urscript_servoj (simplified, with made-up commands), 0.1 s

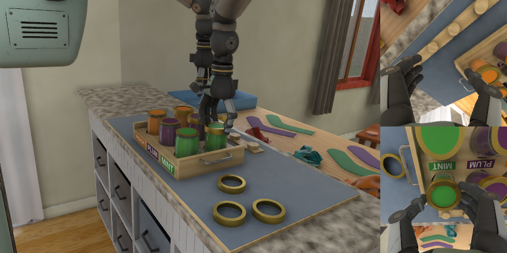R joints 104 25 -119 106 -64 6 80, 490 -117 124, 0 0 -100, 1 100 0, 66, tips 0 -42 145, 23 37 146, 0 42 146, -23 35 146. L joints 113 14 -136 80 -53 28 -159, 620 148 164, 0 0 -100, -72 -70 0, 86, tips 0 53 145, 23 -51 146, 0 -51 147, -23 -51 146. Torso joints 840. Camera -21 -736 399, 52 78 -34, 84 -54 4
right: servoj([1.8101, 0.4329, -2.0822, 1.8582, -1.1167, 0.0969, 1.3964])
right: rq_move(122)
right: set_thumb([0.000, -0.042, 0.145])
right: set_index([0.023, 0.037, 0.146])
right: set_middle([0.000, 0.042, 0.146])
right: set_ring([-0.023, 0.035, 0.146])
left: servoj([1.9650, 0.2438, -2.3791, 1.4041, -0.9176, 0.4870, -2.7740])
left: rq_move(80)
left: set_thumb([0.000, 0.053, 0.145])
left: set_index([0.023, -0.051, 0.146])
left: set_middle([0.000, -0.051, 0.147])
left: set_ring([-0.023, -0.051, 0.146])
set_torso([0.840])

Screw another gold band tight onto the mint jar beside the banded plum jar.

right: servoj([1.7713, 0.4426, -2.0638, 1.8465, -1.1291, 0.0691, 1.5652])
right: rq_move(153)
right: set_thumb([0.000, -0.011, 0.137])
right: set_index([0.023, 0.021, 0.144])
right: set_middle([0.000, 0.022, 0.144])
right: set_ring([-0.023, 0.022, 0.144])
left: servoj([1.9622, 0.2406, -2.3806, 1.3964, -0.9173, 0.4908, -2.7768])
left: rq_move(79)
left: set_thumb([0.000, 0.054, 0.144])
